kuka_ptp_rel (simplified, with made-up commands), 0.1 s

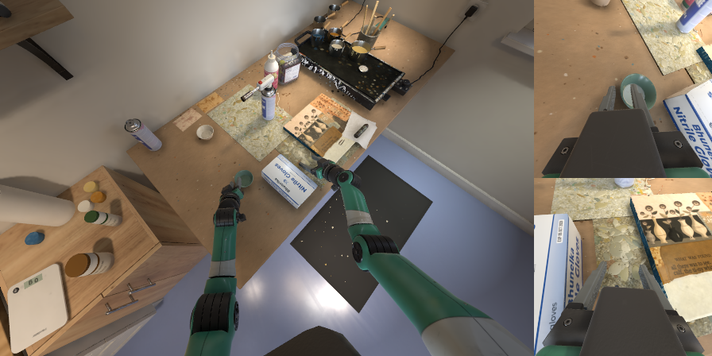R joints 27 21 57 39 -41 -54, 504 -347 27, 75 7 -66, 10 -100 0, 60. L joints -21 31 45 0 -28 28, 542 -12 42, 68 -27 -68, -2 -93 35, 28. Torso joints 404. Base. Camera 251 -24 755, 33 -15 -93, -43 -91 0

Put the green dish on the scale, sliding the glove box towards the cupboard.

L: PTP_REL {A1 0.00, A2 0.77, A3 -1.83, A4 0.01, A5 1.05, A6 -0.01}
